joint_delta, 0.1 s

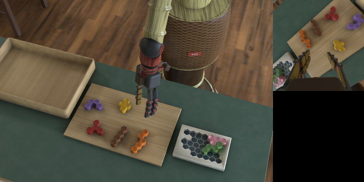R joints 27 28 14 112 5 11 28, 548 -256 95, 23 -10 -97, -84 -52 -15, 65. Torso joints 249. Camera 1428 -314 1350, -61 2 -80, 5 100 -1

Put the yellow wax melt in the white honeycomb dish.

R557534489460459589440500
